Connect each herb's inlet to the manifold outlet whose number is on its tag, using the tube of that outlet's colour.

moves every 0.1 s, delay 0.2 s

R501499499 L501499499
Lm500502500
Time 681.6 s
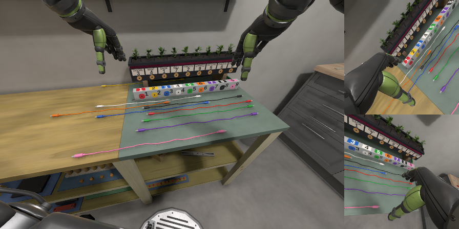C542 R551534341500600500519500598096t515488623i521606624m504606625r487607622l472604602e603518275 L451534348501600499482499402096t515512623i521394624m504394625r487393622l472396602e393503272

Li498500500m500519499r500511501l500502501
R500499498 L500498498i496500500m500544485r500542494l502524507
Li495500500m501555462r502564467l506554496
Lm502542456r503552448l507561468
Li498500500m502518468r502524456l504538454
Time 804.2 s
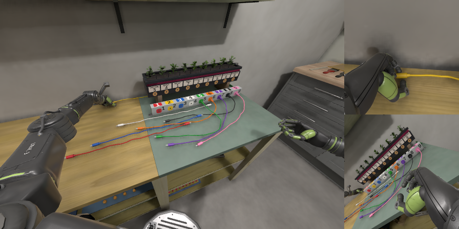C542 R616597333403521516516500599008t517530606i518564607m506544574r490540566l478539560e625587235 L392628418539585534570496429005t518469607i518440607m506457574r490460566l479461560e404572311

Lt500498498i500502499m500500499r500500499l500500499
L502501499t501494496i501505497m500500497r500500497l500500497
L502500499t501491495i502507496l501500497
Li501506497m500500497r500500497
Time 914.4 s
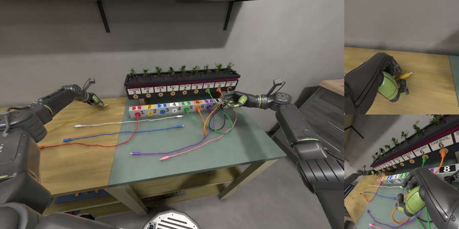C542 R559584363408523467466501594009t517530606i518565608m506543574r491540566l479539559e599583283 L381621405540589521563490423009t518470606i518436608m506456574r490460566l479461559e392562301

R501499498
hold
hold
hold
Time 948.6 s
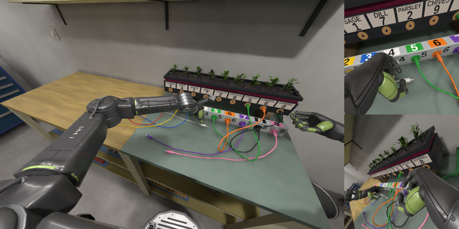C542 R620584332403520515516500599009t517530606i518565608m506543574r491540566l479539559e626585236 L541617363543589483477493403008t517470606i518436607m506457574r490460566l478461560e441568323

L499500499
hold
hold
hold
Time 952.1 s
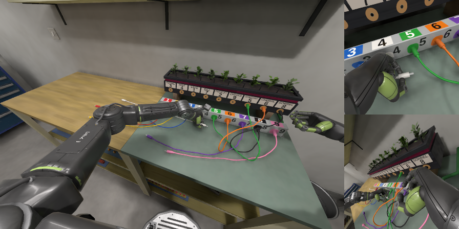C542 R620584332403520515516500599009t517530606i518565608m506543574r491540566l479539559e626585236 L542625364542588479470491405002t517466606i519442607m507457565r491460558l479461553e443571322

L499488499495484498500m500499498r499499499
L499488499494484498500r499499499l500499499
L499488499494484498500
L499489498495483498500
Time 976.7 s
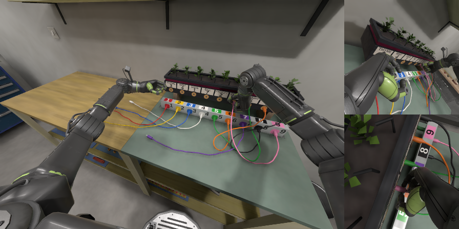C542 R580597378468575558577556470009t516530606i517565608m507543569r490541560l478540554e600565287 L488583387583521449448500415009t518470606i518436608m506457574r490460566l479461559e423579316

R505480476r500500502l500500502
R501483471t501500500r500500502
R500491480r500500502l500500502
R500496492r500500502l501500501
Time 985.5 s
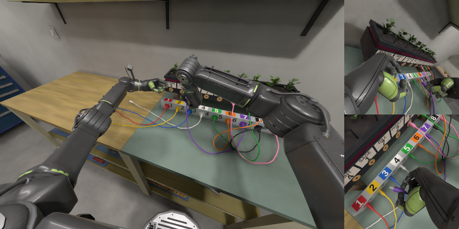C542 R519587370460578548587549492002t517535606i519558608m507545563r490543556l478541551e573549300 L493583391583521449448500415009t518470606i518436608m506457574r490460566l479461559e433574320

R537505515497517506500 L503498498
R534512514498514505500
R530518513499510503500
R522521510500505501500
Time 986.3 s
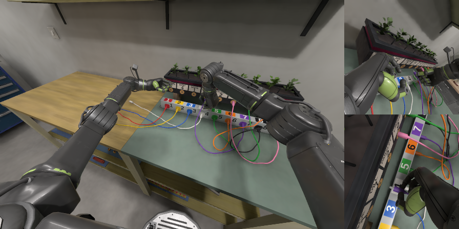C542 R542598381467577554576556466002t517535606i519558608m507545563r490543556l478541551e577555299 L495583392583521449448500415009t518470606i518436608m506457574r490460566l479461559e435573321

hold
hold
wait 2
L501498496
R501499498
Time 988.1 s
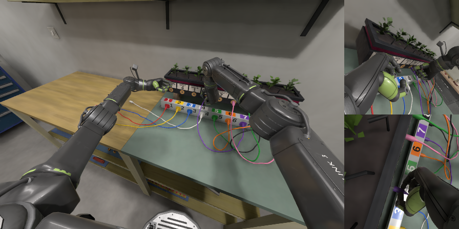C542 R544597388466581549573555459002t518534607i518558607m507545563r490543556l478541551e564552302 L496583392583521449448500415009t518470606i518436608m506457574r490460566l479461559e435573321

R502499500t501507498i501493496
Rt502508497i502492495
Rt502509496i502490494
Rt502511495
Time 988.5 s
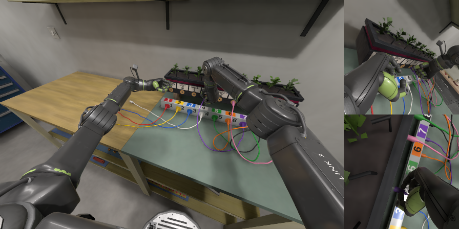C542 R544597389466581549573555460002t517534607i518558607m507545563r490543556l478541551e563552302 L496583392583521449448500415009t518470606i518436608m506457574r490460566l479461559e435573321

Ri502489493
Rt503518490i504483489m500500501r500500501
Rt505526483i506477482
R503499500501500500500
R504499503502500500500t505527482i506477481m500500499r500501499
R505499505504501499500
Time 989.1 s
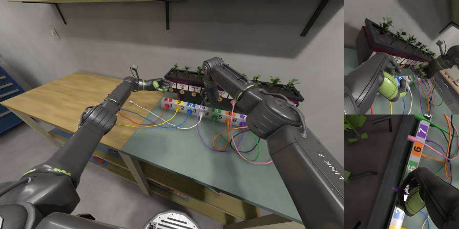C542 R544597389466581549573555460002t517534607i518558607m507545564r490543557l478541551e563552302 L496583392583521449448500415009t518470606i518436608m506457574r490460566l479461559e435573321

R506499506504501499500i506476481
R507499508504500499500
R507498509504500499500t505526481i506476482
R507498509504500498500
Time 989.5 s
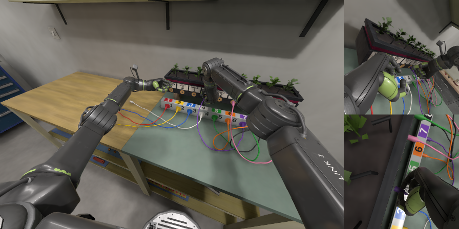C542 R545597391467579552573556461001t516536607i518559608m507545563r490543556l478541551e563553303 L496583392584521449448501415009t518470606i518436608m506457574r490460566l479461559e436573322

R507497509505500498500
R506496508
hold
hold
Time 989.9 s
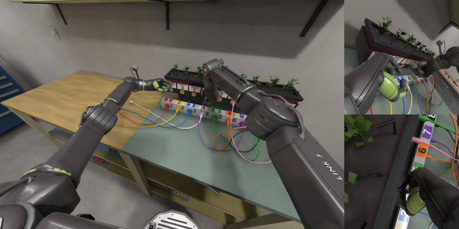C542 R546598393469577555575556464000t513538605i518560609m507545563r490543556l478541551e563553303 L496583392584521449448500415009t518470606i518436608m506457574r490460566l479461559e436573322

hold
hold
R503497501t504512493i503485492
R500498498t501500500i500499500
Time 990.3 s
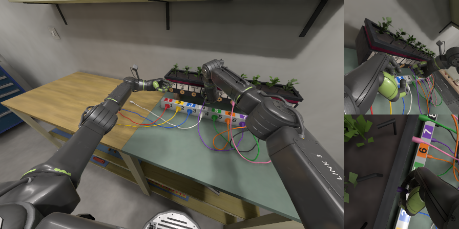C542 R546598393469577556575556464000t513538605i518560609m507545563r490543556l478541551e563553303 L496583392584521449448501415009t518470606i518436608m506457574r490460566l479461559e436573322

R500498497t500498500i500502500
Rt500496500i500504500
R499499498t501493500i500505499m500499503r500499502l500499502
Rt503493501m500499506r500498505l500499504
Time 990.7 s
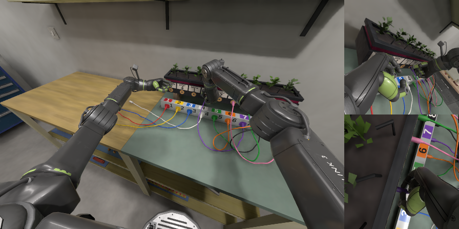C542 R546597392469576557575556465002t513536605i518562609m507545563r490543556l478541551e566554302 L496584392583521449448500415009t518470606i518436608m506457574r490460566l479461559e435573321

Rt503496501i499501499m500500507r500499504l500499503
R502498496t503499501i500499499m500500506r500497504l501499505
R505491491m499500506r500498504
R506484484t501500500l501499504
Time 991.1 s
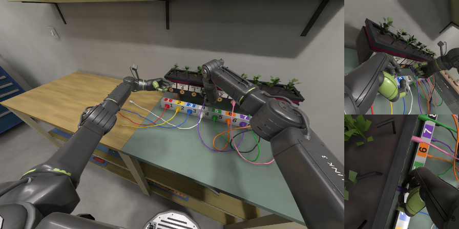C542 R545597392469576557575556465009t516530606i517565608m507544570r490541561l478540555e567554302 L495583391584521449448500415009t518470606i518436608m506457574r490460566l479461559e435573320

R504481475r500500502l500500502
R501483471i500499500m500500501r500500502
R501489479l500500501
Rr500501502
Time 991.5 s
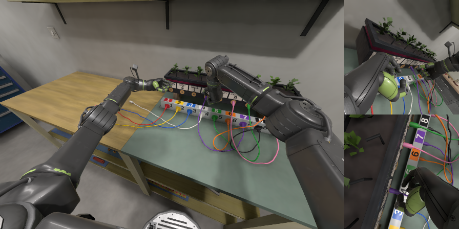C542 R547590383469576557575556465009t517530606i518565608m506543574r490540565l478539559e579552299 L495583391583521449448500415009t518470606i518436608m506457574r490460566l479461559e435573320

hold
hold
hold
hold
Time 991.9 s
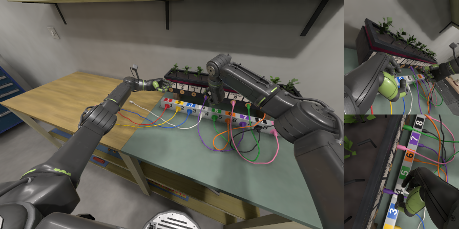C542 R547590381469576557575556465008t517530606i518564608m506543574r490540566l478539560e580552298 L495583392583521449448500415009t518470606i518436608m506457574r490460566l479461559e435573320

R496492490 L491498494
R491486482500499500500 L480499491
R484487479501495499500e506494498 L469499488
R477492481501490497500e503494498 L462498485500501500500
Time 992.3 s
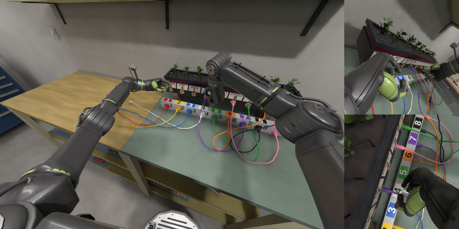C542 R545587377469576557575556465008t517530606i518564608m506543574r490540566l478539560e582552297 L491584390583521449448500415009t518470606i518436608m506457574r490460566l479461559e430575319

R476495484502486496500 L457499484
R477496487502484495500 L456498485
R479498488502483495500 L457499484e471500488
R478497488503483495500 L459499484
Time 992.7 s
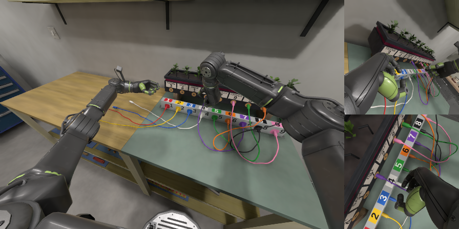C542 R535584371463577552583552482008t517530606i518564608m506543574r490540566l478539560e583550297 L473583384583521449447500415009t518470606i518436608m506457574r490460566l479461559e416579314

R479497488503483495500 L461499485
R478497488503483495500 L465498487500501500500
R478498488503483495500 L473498490
R478498489502483495500 L482499492
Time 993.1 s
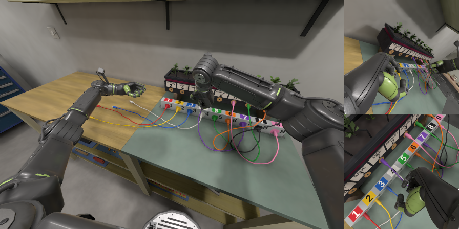C542 R525584366457578545589545507008t517530606i518564608m506543574r490540566l478539560e583549297 L456583379583521448447500415009t518470606i518436608m506457574r490460566l479461559e406578308

R478498489502483495500 L491499495
R477498489503483496500e494496502 L498498497
R478498489503483496500e494496502 L501498498
R478498489503483495500e493496502
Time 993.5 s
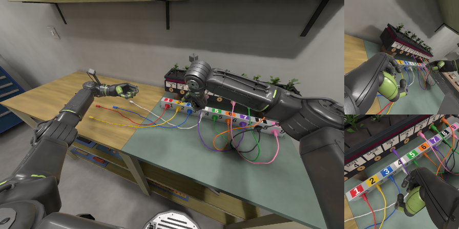C542 R514583361452580537587538532008t517530606i518564608m506543574r490540566l478539560e581548298 L450583377583521448447500415009t518470606i518436608m506457574r490460566l479461559e404578307

R477498489503483495500
R477498489503484495500
R477498489503484495500
R478498489503483495500
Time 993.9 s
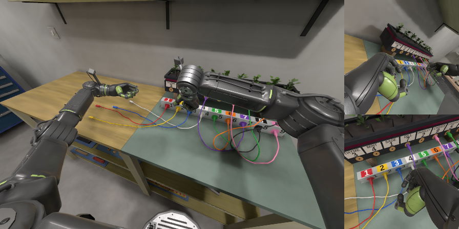C542 R503583355450583527577528557008t517530606i518564608m506543574r490540566l478539560e578546299 L450583377583521448447500415009t518470606i518436608m506457574r490460566l479461559e404578307

R478498489502483495500
R478498489502483495500
R477498490503483496500
R477497490503483496500e489494502
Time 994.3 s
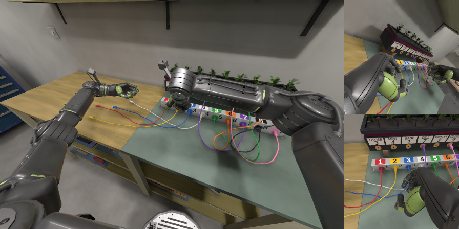C542 R494583351451585518564521574008t517530606i518564608m506543574r490540566l478539560e574546300 L450583377583521448447500415009t518470606i518436608m506457574r490460566l479461559e404578307

R477497489503483495500
R477498489503484495500
R475498488502487496500
R474497488502490498500
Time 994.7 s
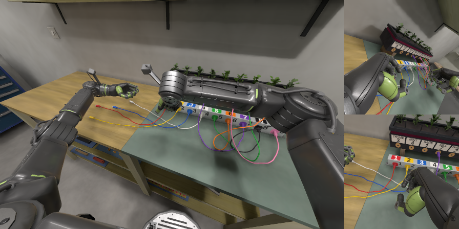C542 R482582346455589509542512590008t517530606i518564608m506543574r490540566l478539560e569544301 L451583377583521448447500415009t518470606i518436608m506457574r490460566l479461559e404578307

R476498489501495499500
R480498490e480492501
R489498493e487491500
R497498497e496494499
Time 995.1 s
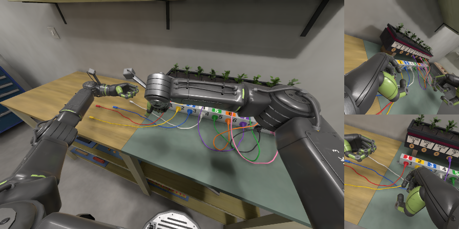C542 R473582342456590507536511593008t517530606i518564608m506543574r490540566l478539560e561542301 L451583377583521448447500415009t518470606i518436608m506457574r490460566l479461559e404578307

Re499500500
R502499499
hold
hold
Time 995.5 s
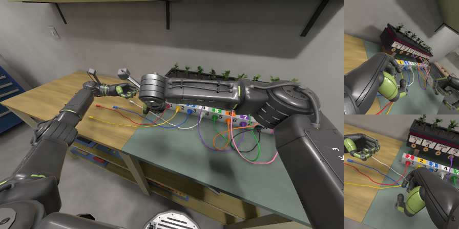C542 R472582342456589507536511593008t517530606i518564608m506543574r490540566l478539560e560541301 L451583377583521448447500415009t518470606i518436608m506457574r490460566l479461559e404578307

hold
B500502500
B501507500
B503514500
B504522501
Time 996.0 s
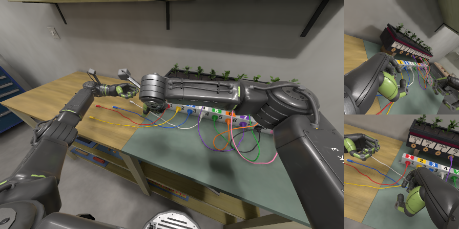C542 R472582342456589507536511593008t517530606i518564608m506543574r490540566l478539560e559541302 L450583377583521448447500415009t518470606i518436608m506457574r490460566l479461559e403578307

B505529501
B507535501
B508541501
B509546502
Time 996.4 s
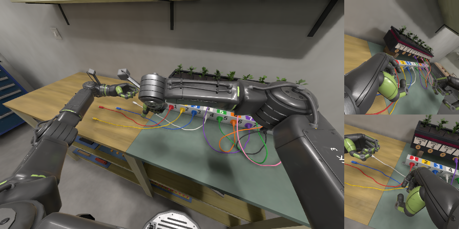C542 R471582342456589507536511593008t517530606i518564608m506543574r490540566l478539560e557541303 L450583377583521448447500415009t518470606i518436608m506457574r490460566l479461559e401578308

B509550502
B510553502
B510556502
B511557502
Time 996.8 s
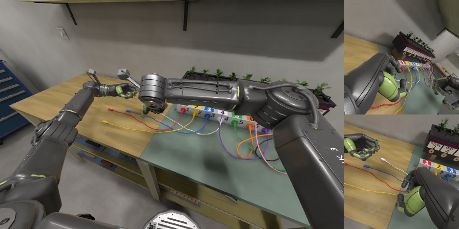C542 R471582342456589507536511593008t517530606i518564608m506543574r490540566l478539560e557541303 L450584377583521448447500415009t518470606i518436608m506457574r490460566l479461559e401578308

B511557502
B511557502
B510556502
B510553501
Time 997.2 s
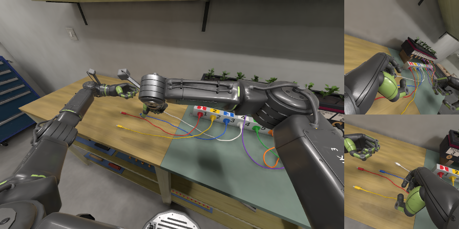C542 R472582342456589507536511593008t517530606i518564608m506543574r490540566l478539560e557541303 L451583377583521448447500415009t518470606i518436608m506457574r490460566l479461559e401578308

B509550501
B509547502
B508542502
B507535501
